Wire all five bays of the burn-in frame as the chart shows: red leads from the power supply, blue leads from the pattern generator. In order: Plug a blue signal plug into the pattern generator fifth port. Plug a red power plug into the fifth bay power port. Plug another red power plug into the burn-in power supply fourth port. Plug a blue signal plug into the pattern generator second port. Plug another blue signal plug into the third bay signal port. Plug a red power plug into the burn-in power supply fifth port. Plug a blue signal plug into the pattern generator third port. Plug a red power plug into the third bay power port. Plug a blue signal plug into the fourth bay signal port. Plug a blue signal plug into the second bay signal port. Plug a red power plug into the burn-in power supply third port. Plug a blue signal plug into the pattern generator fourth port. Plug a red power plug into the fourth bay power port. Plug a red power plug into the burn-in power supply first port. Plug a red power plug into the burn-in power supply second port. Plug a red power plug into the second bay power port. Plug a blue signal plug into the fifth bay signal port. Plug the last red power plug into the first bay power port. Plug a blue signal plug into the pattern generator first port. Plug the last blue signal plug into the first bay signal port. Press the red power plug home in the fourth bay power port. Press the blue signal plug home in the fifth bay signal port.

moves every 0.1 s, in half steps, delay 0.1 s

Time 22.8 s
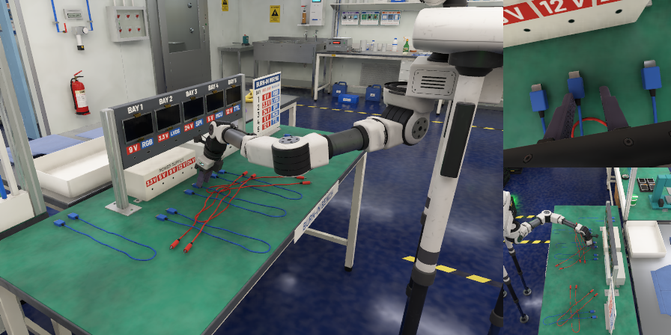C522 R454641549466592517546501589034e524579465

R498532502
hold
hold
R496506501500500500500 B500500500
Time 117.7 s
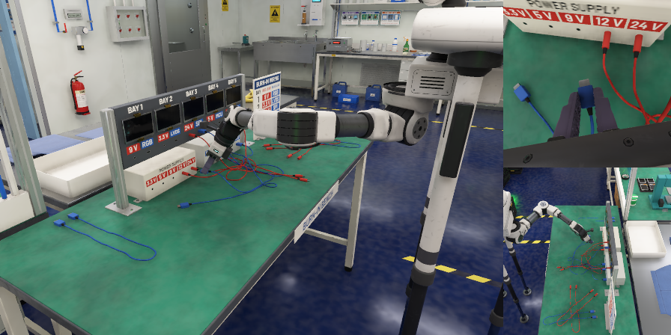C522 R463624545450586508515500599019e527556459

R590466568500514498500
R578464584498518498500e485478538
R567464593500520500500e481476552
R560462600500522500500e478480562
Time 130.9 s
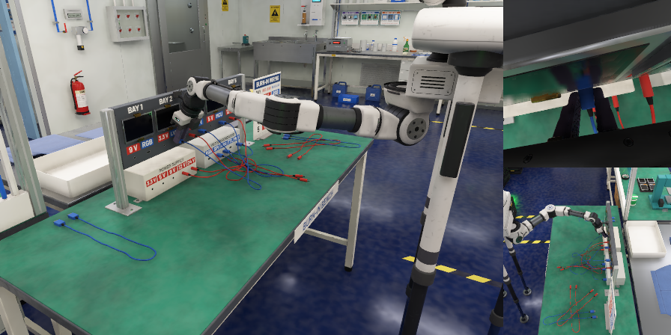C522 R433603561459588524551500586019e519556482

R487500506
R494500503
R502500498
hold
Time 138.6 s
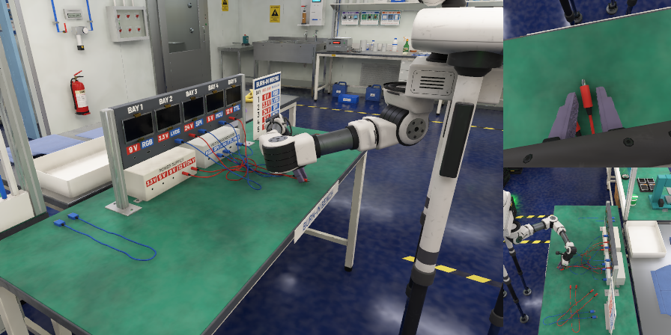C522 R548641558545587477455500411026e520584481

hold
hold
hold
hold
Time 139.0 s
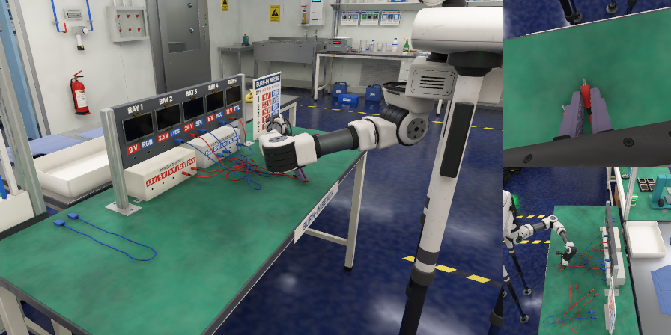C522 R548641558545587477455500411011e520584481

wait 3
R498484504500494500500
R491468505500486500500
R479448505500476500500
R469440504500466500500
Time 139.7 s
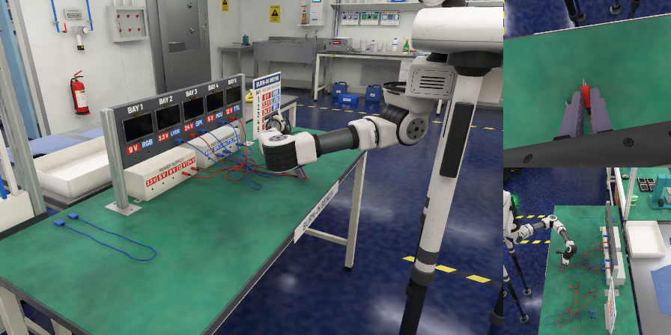C522 R547637559546587480461500408011e520583481

R464450501500460500500e506478467
R464470498500460500500e509484459
R463484493500460498500e511492459
R459490491500458498500e513496457
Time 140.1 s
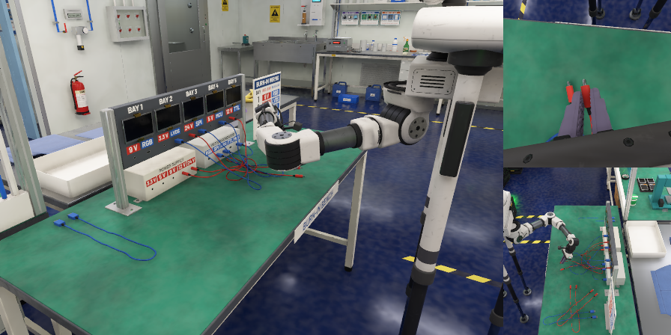C522 R539628559550587495490500401011e521579472

R455490490500458500500
R453490490500458500500
R455490490500460500500
R453492490500460500500
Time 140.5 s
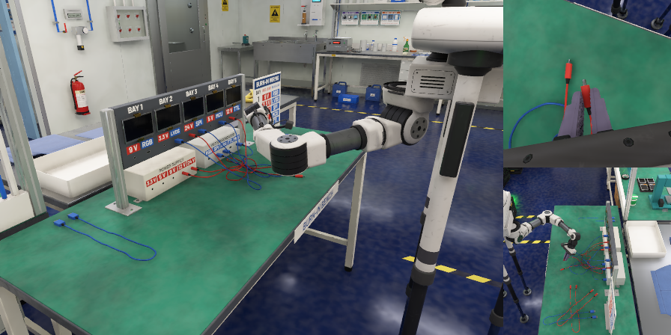C522 R530626557549586509519500402011e524579464

R453492490500460500500e514490466
R453492490500458500500
R453490490500458500500
R453490490500458500500
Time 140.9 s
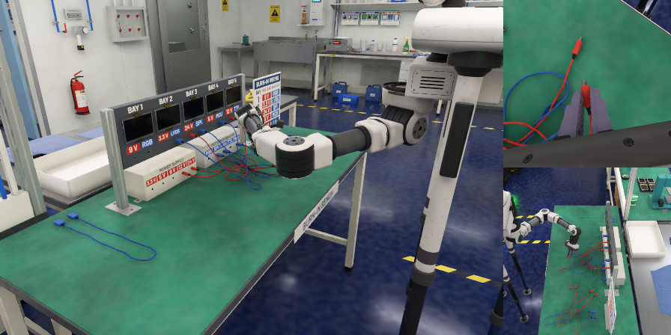C522 R521625555545587522546499411011e527578458

R451490490500458500500
R451490490500458502500e516492472
R451490490502460502500e516488472
R451492488500460500500
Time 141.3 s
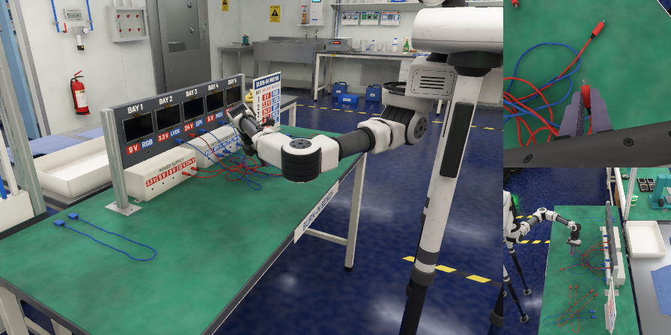C522 R511623553536587534569500428011e530576452

R451492488500460498500
R451490488500458500500
R449490488502458500500
R449490488500458500500e512488481
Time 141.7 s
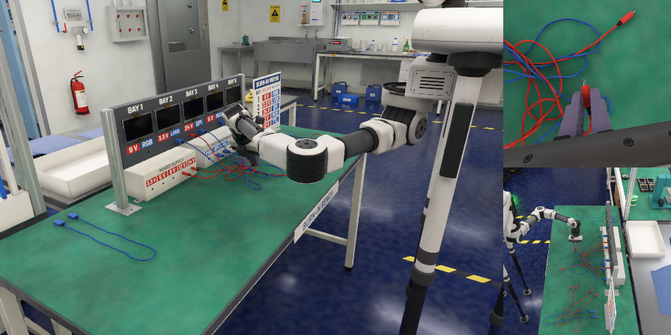C522 R501621550525587543587500450011e533576448

R449492488500460500500e510486485
R451490488500460502500e510484485
R449492486500458502500e510486485
R449490486500458500500e510482485
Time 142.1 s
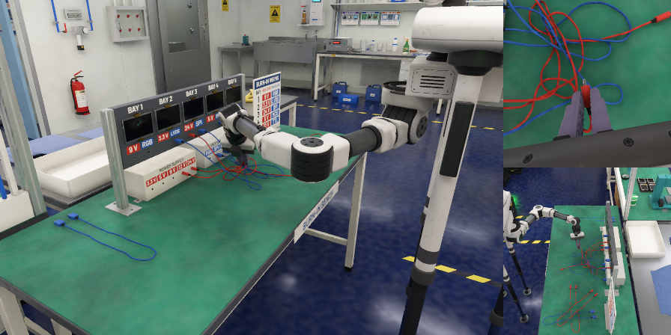C522 R491619548511587548597500477011e535573445

R449492486500458500500e507482489
R449490486502458500500e503482490
R449490486502460500500
R449488486500460500500
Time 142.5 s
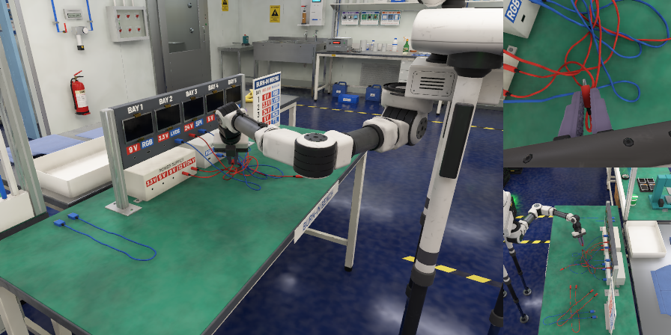C522 R481618545497587550600500505011e536570444

R449492486500458500500
R449490486500458500500
R450490484500458500500e502474498
R452490484500460500500e500470502
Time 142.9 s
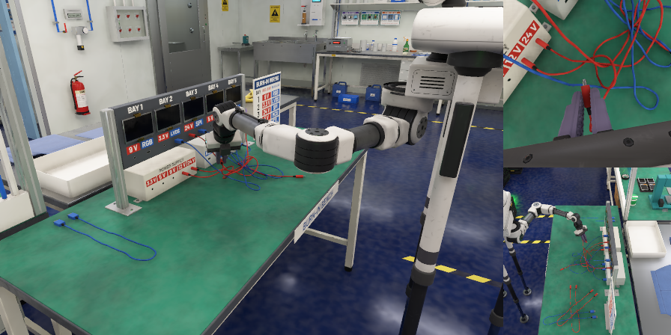C522 R471616542483587547594500534011e536566444

R452492484500460500500
R452492484500460500500
R452494484500458502500
R455498486500458502500
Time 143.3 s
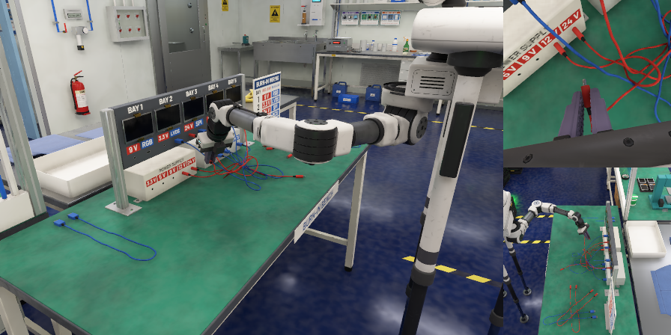C522 R461614539471587540581500559011e535561445

R459504489500458500500e490480517
R459512491502460500500e487482521
R450536496500464500500e478502531
R441564503500470500500e471524541
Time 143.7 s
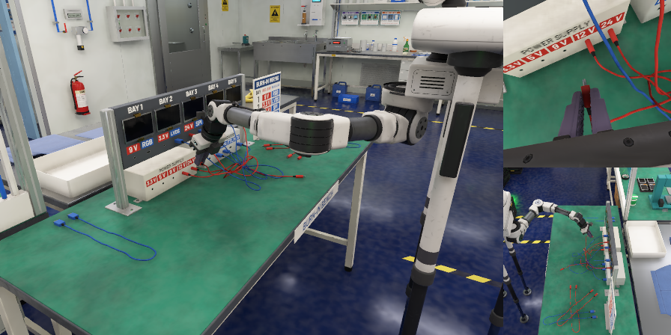C522 R452617537461587531562500579011e532559449

R440588515500476500500e463542552
R445592521500482500500e467544552
R455566525500488500500
R461536523
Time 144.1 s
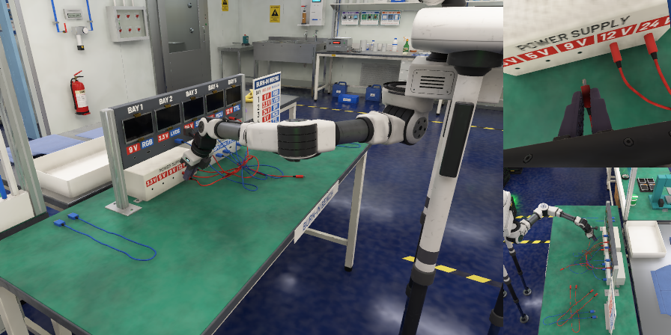C522 R441634540457587525551500586011e526567460

R467510520
R478504515
R487500508
hold
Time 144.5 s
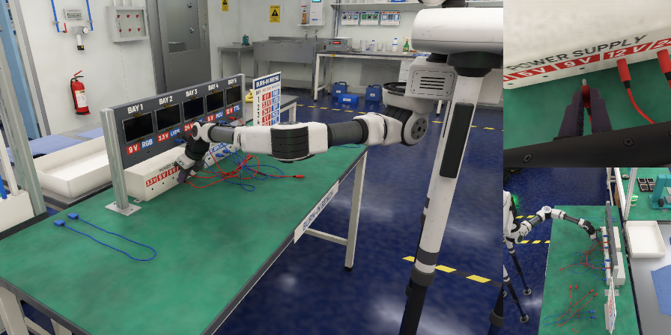C522 R436635544457587525550500586011e523569465

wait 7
R500500502
R498500504498500500500
R493500505
R489500507
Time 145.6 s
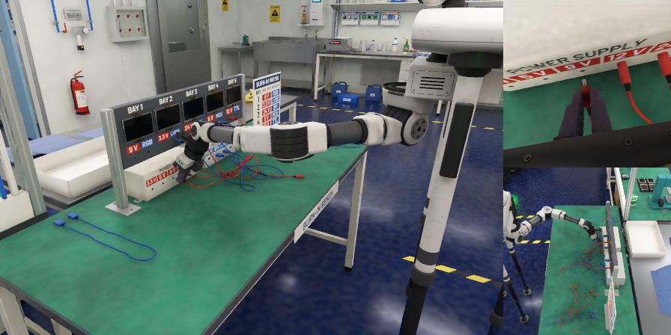C522 R436635544457587524550501586011e523569466

R487500506
R487500508
R487500508
R487500510
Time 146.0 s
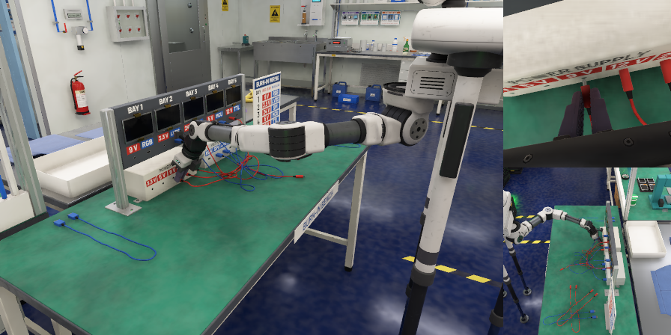C522 R434635545457587524550501586011e522570468

R483502510
R482502512
R480502512
R480502512
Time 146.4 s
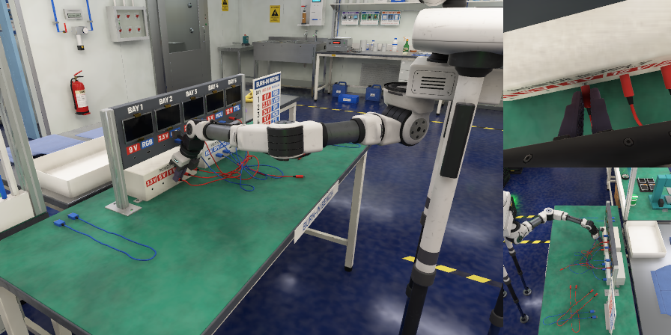C522 R432635546458588523550501586011e521570472

Re497496510
R487502508
R494502503
R500502500
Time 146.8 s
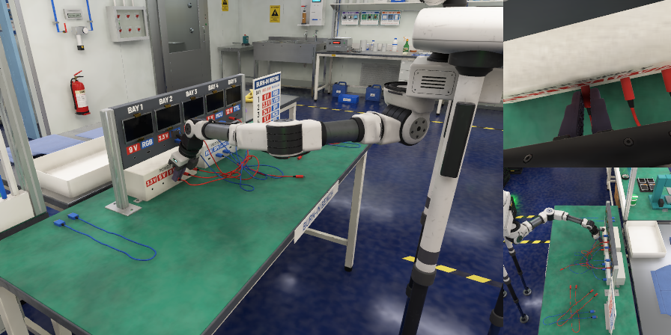C522 R431635546459588523550501586011e521569472

R502502500
hold
hold
R500502500500500500515
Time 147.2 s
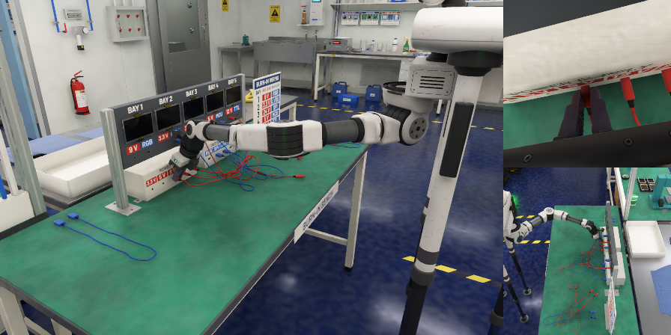C522 R431635546457587524550501586011e521569471

hold
hold
R500500500
hold
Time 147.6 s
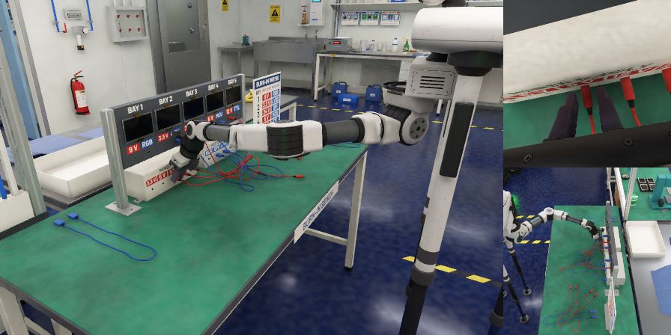C522 R432635546457587524550501586026e521569471

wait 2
R509486495500500500508
R519466490
R533438482
R545418475e525446449
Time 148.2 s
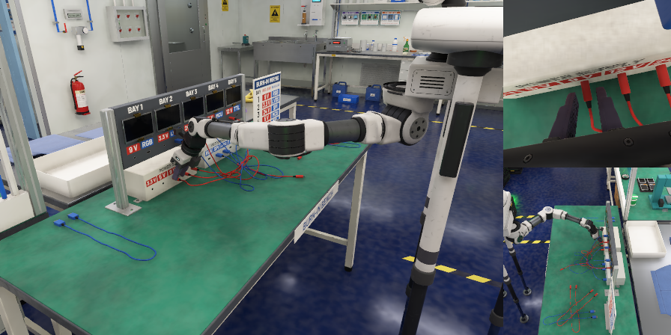C522 R435629545457587524550501586034e523566467

R556406473502500500500e532438441
R562404475e535438444
R574414491e532446456
R585430513e528448469
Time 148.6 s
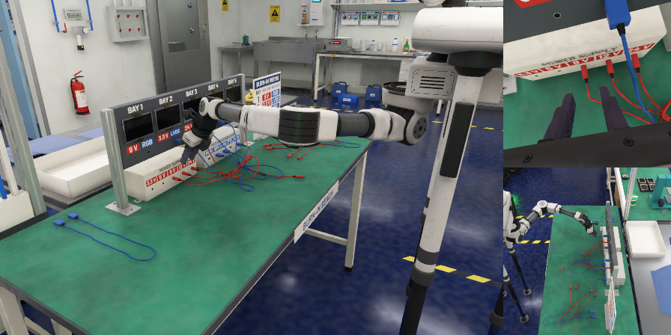C522 R447611540456586525550501587034e529554456

R594456540500498498500e518456486
R595480558e505464507
R593500574500498498500e493476521
R591512580e486482534
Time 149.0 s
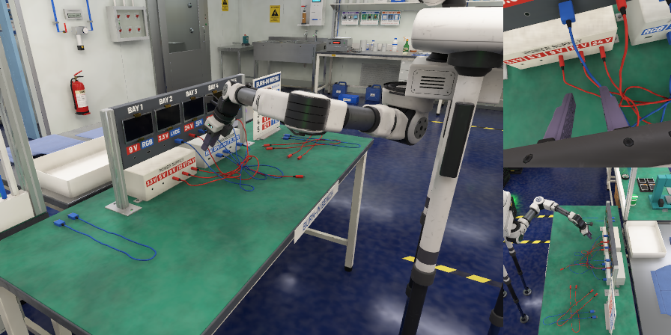C522 R463605548456587524549501587034e531548454

R586516583500498498500e480486544
R584514585e477488554
R580512589500498500500e474490565
R575510592500498500500e472490575
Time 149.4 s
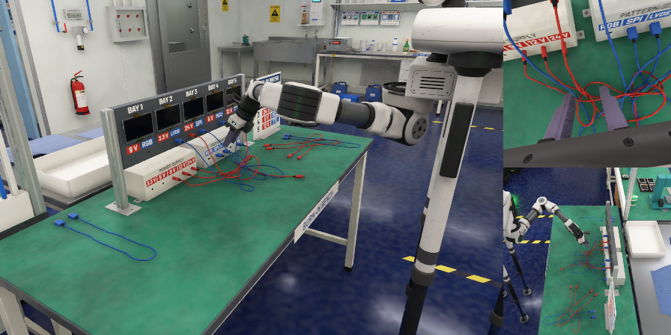C522 R482607567456587523547501588034e527544466

R571508596500498498500e471494587
R566506599500496498500e472498593
R564504603e477500602
R562504602e483500605
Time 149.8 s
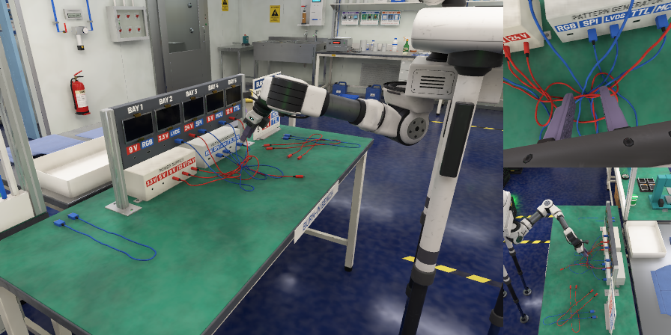C522 R495609587456587522545500589034e521543485

R562504602500498500500e489502607
R562502602e494502610
R562504602500498500500e502506613
R562502602500498500500e508506610
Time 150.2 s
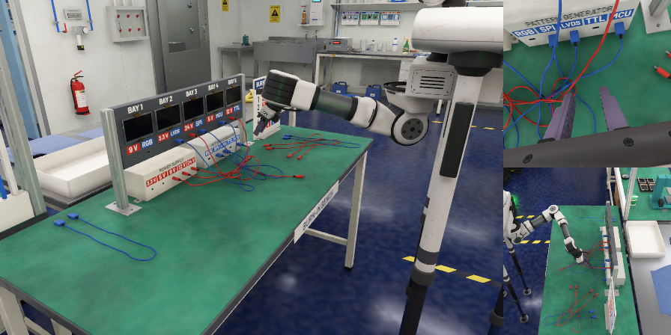C522 R507609607455587522544501590034e520544507

R562504602e514510611
R562504602502498500500e522510612
R562506600e529512608
R562508602500498500500e535516605
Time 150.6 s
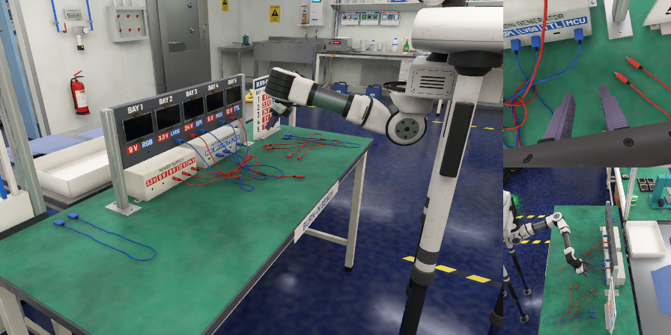C522 R520610628454587521543500591034e524546529

R560512602500498498500e541522606
R558520602e547526605
R556526600e554530601
R556530600e560534598
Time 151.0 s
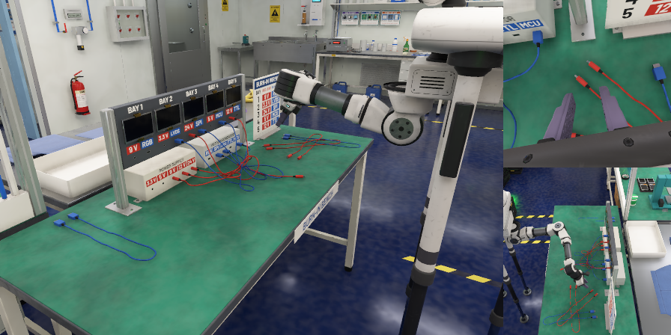C522 R530613645455587520541500591034e531549545

R554536599e568540597
R554538599502498500500e577540592
R552540597e586540587
R547542593
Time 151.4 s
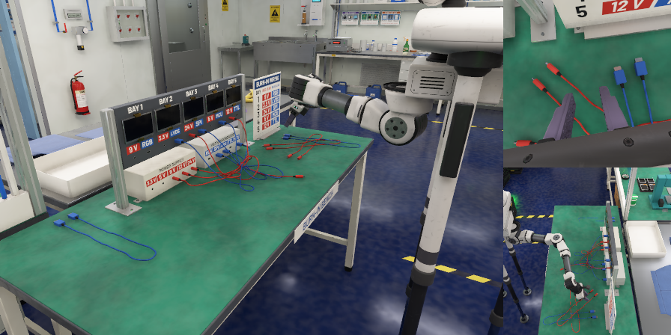C522 R542621668455587520540500591034e549558569

R525548574
R503554553500498500500
R486550531500496500500
R484540516
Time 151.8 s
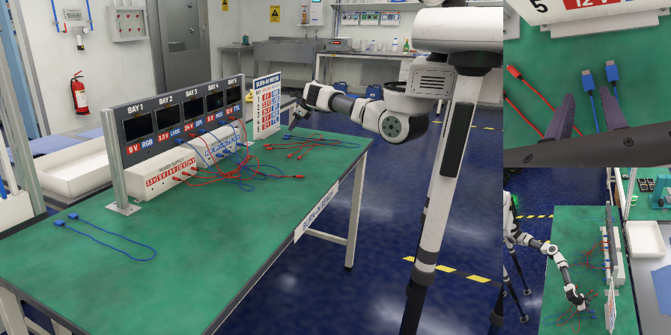C522 R545631679454587519539501592034e563568579

R485524506502498502500
hold
hold
hold
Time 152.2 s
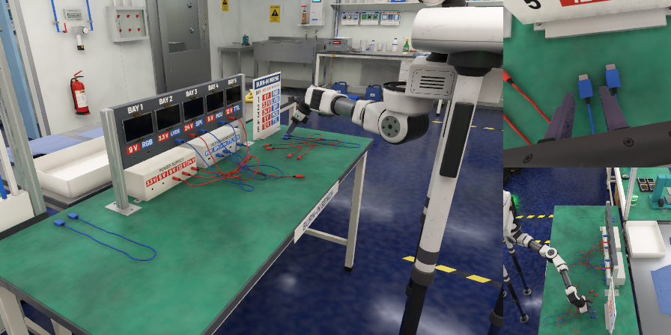C522 R543634680453586519538501592034e565570580

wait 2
R490510501500500498500
R482520502500502498500
R480528501
R486528502
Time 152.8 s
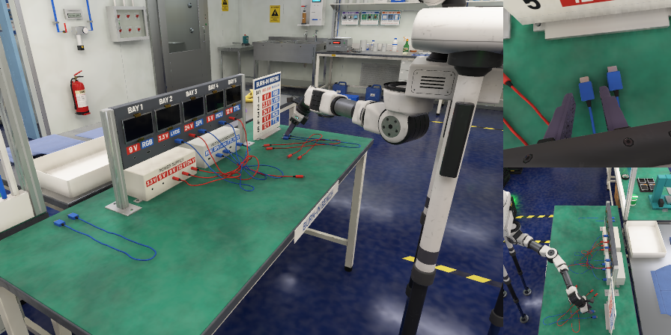C522 R541636680454587519539500592034e565572580

R494524501
R496522501
hold
hold
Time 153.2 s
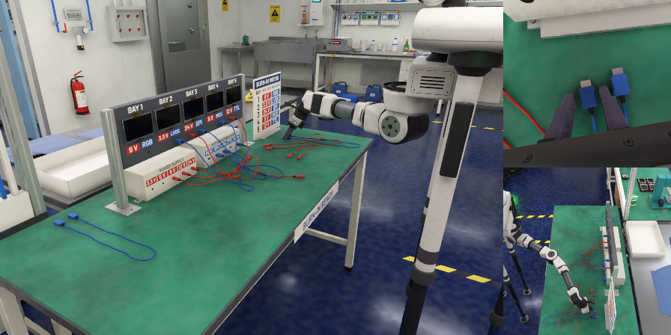C522 R539641681454587519539500592034e566575580

R500500500
R500500500500500500476
hold
hold
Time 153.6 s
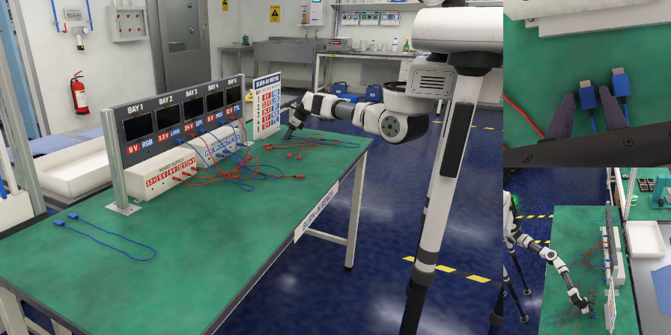C522 R539641681454587519539500592030e566575580

hold
hold
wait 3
R504482499
R507462493500502500500e477466487
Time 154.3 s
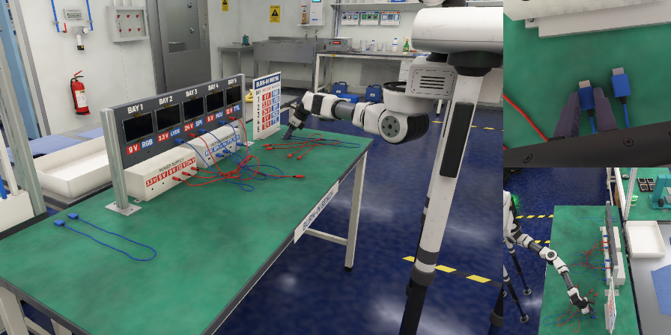C522 R539641681454587519539500592019e566574580

R503436478500504500500
R493424459500506500500
R474430434
R456444414500504500500e400446415
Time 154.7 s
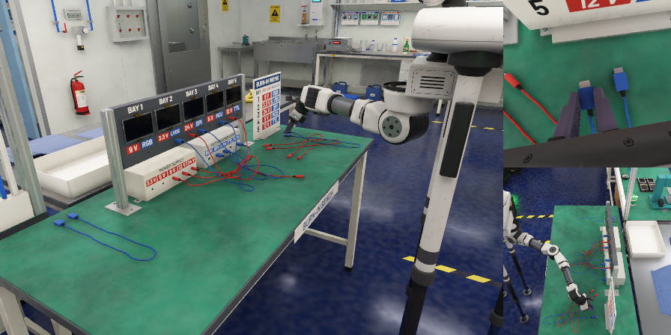C522 R540631677454587521541500591019e557566576

R444456402498504500500e405452407
R440458400498504500500e415456405
R442460400e426460400
R442458402500502498500e436460401
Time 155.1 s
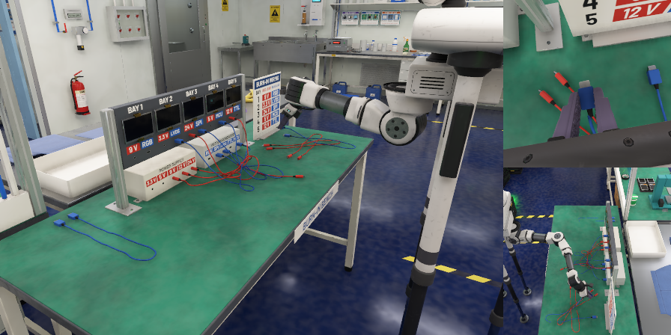C522 R530621659455586522544500590019e539557558

R442458402498504500500e444464398
R440458402498504500500e452466397
R442458400e461466394
R440460400500502500500e467470393
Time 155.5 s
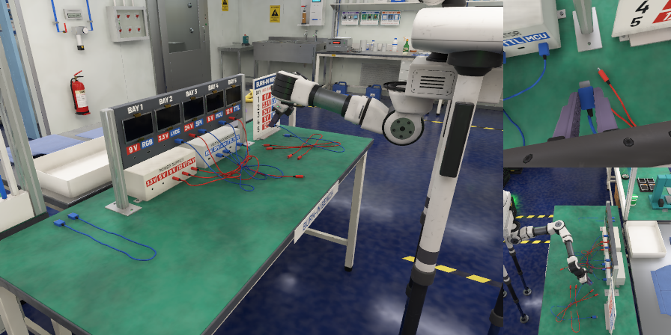C522 R517612637456587523546500589019e525547533

R440462402500504500500e473474392
R437474407500504500500e479482397
R434512431498504500500e483506423
R432556461500504500500e485530458
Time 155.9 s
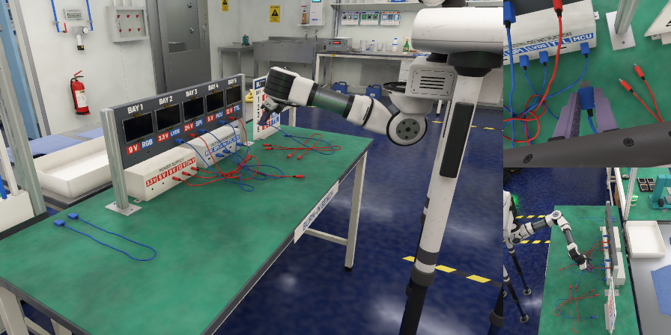C522 R507605620456587524548500588019e521544517

R440592495e487552494
R450604514500502500500e490560519
R455606525e492568529
R454596529500502500500e496566532
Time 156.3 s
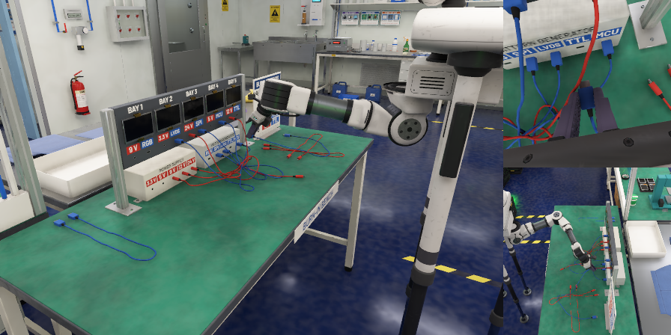C522 R494623617457587525550500586019e518556515

R456568527e500548528
R461536525e504524529
R467510520e504514519
R476500517e504506517
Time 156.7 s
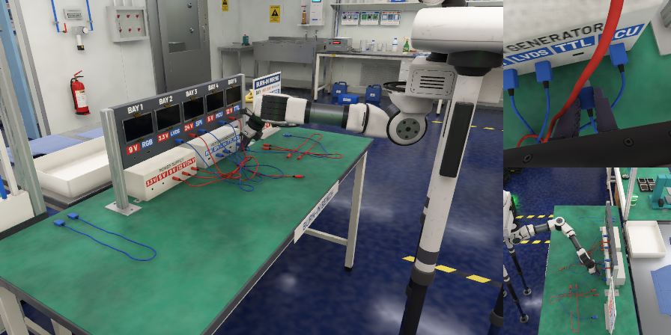C522 R487635621458587525551500586019e519562519

R487500508e501506506
R496500503500502502500e501500506
Re500496500
hold
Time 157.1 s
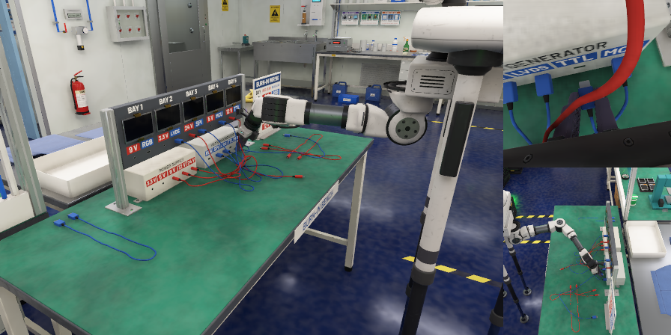C522 R483635623457587525551500586019e519563521

hold
R500502500
hold
hold
hold
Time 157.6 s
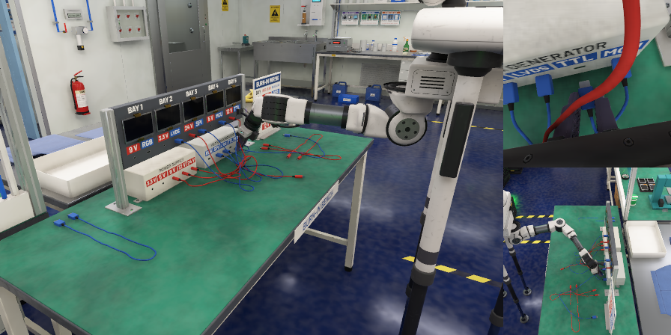C522 R483635623457587526551500586019e519563521

R491500505503500504500
R483500508505498507500
R481500510
R483500508
R487500508
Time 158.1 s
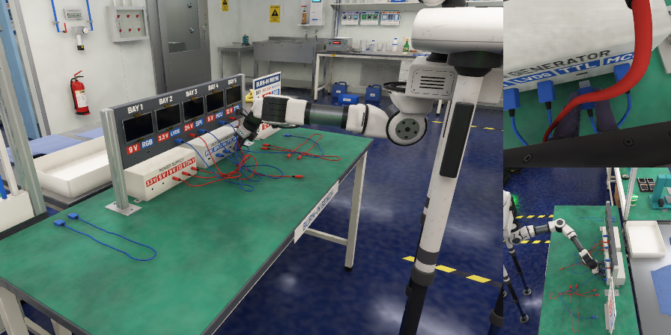C522 R481635625455585527551500586019e519564522

R485500506
R487500508
R485500508500500502500
R483504510
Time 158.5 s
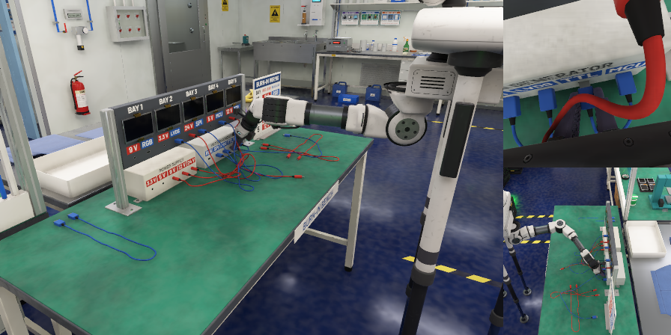C522 R479634626454585527551500586019e520565523

R482504512
R480504512
R485504510
hold
